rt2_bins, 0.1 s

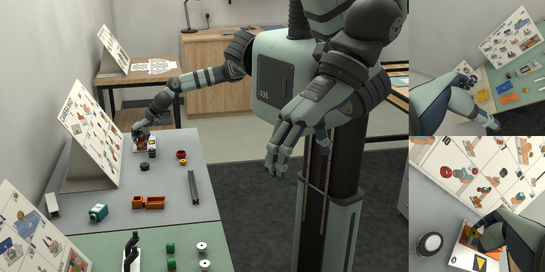R 293 -595 31, 1 0 -100, 78 -63 0, 9, tips 11 24 104, 13 54 105, 5 38 53, -8 36 47. L 397 396 442, 0 0 -100, -100 0 0, 81, tips 13 10 103, 18 -89 104, 3 -89 105, -11 -90 102. Base. Camera 750 774 710, -43 -80 -42, -87 49 -3

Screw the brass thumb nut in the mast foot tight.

0 128 128 128 128 128 126 255 129 128 128 128 128 128 128 128 128 128 129 128 128 128 128 128 128 128 0 128 128 128 128 128 128 128 128 128 128 128 128 128 128 128
